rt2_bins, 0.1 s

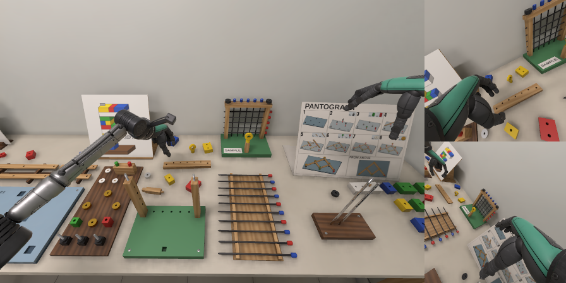R 502 -398 1108, 13 6 -99, 89 44 14, 96, tips 15 -12 123, 21 106 124, 4 106 125, -13 107 122, -28 104 102. L 627 162 899, 0 -23 -97, -100 -3 0, 46, tips 15 -16 124, 24 -77 125, 6 -77 125, -10 -41 66, -21 -38 59. Base. Head 0 35. Camera 123 0 1354, 77 0 -64, 0 -100 0

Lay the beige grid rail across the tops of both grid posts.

0 128 128 128 128 128 128 0 128 128 128 128 128 128 128 128 128 128 128 128 128 128 128 135 115 116 137 128 129 134 128 128 128 128 128 128 128 128 128 128 128 128 128 128 128 128 128 128 128 128
